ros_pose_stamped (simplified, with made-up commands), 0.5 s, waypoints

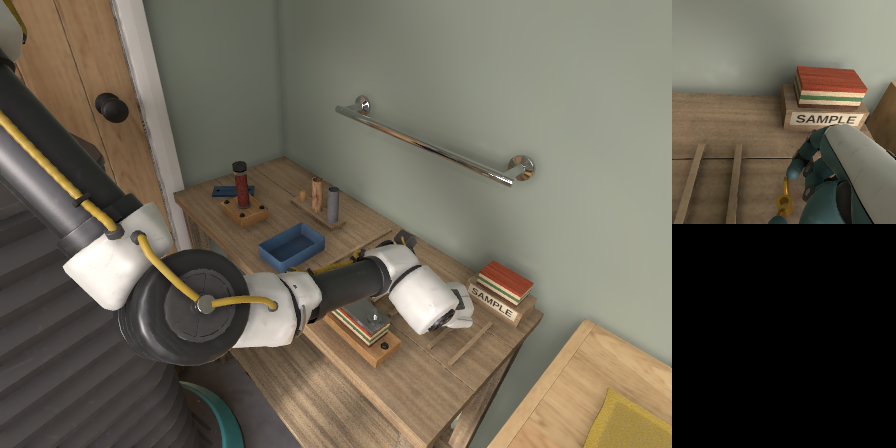R 453 -514 21, 28 39 -88, 81 -58 0, 23, tips 16 20 107, 17 72 108, 7 45 63, -10 43 56, -22 42 51. Base. Camera -67 -632 572, 68 44 -59, 57 -82 4
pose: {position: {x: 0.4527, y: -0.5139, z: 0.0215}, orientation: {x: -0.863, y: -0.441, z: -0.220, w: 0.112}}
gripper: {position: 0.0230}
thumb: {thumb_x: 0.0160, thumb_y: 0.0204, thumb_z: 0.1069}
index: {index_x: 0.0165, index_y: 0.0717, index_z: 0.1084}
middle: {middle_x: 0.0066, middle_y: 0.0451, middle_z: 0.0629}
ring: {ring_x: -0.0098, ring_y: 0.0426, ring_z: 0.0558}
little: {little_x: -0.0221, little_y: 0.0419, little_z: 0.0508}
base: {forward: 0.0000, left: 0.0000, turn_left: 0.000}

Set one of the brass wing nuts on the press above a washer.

pose: {position: {x: 0.4496, y: -0.5100, z: 0.0219}, orientation: {x: -0.922, y: -0.284, z: -0.252, w: 0.076}}
gripper: {position: 0.0078}
thumb: {thumb_x: 0.0165, thumb_y: 0.0272, thumb_z: 0.1048}
index: {index_x: 0.0178, index_y: 0.0637, index_z: 0.1058}
middle: {middle_x: 0.0066, middle_y: 0.0451, middle_z: 0.0628}
ring: {ring_x: -0.0098, ring_y: 0.0428, ring_z: 0.0557}
little: {little_x: -0.0215, little_y: 0.0411, little_z: 0.0516}
base: {forward: 0.0000, left: 0.0001, turn_left: 0.000}
